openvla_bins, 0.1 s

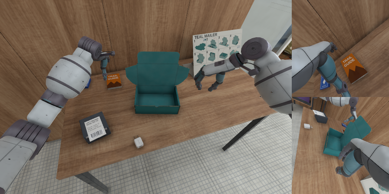R 311 -51 691, 0 67 74, -93 -27 24, 31, tips 21 32 153, 29 83 154, 6 84 155. L -257 -173 866, -1 66 75, 14 74 -66, 119, tips 22 38 135, 30 -154 136, 6 -155 137. Base. Head 2 48. Camera 1450, 0 -67 -74

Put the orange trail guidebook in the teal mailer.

128 128 128 128 128 128 67 128 128 128 128 128 128 128 128 128 127 130 138 128 125 124 255 128 128 128 128 128 128 128 128 128 128 128 128 128 128
